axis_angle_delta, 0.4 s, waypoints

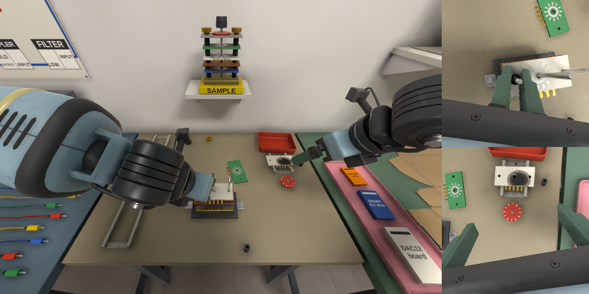R 494 -241 158, 48 12 -87, 27 -96 1, 108. L 445 55 98, 47 -18 -86, -34 -94 1, 12. Base. Head 0 43. Camera 217 0 443, 73 0 -68, 0 -100 0

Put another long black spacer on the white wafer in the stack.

right position: 0.0 0.0 0.0
left position: 0.0 0.0 -0.4; rotation: -0.11 -0.99 -0.12 0.1; gripper: 2.4
